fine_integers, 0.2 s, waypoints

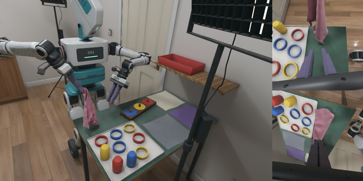R 495 -201 303, 14 49 -86, -98 -6 -19, 2. L 491 -22 169, 11 -54 -83, -98 -21 0, 24. Base. Camera 1251 -425 723, -69 55 -48, 59 80 8
49487,-20120,30271,-19732,17606,3195,174,49078,-2247,16924,20998,-16950,6343,2366,0,0,0

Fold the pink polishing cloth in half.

49383,-20860,33313,-20143,17199,3351,0,48442,-3531,17498,20234,-16541,7258,2366,-4,-3,-2
